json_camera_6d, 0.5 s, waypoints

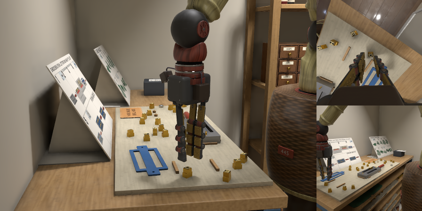R 70 105 800, 1 97 24, -76 16 -63, 26. Base. Camera 1197, -1 -97 -22
{"arm": {"position": [0.070, 0.105, 0.800], "rotation": [0.652, 0.176, -0.737, -0.758, 0.163, -0.632], "gripper": 0.026}, "base": [0.000, 0.000, 0.000]}

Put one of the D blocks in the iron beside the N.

{"arm": {"position": [0.068, 0.112, 0.796], "rotation": [0.657, 0.168, -0.735, -0.754, 0.154, -0.638], "gripper": 0.026}, "base": [0.000, 0.000, 0.000]}
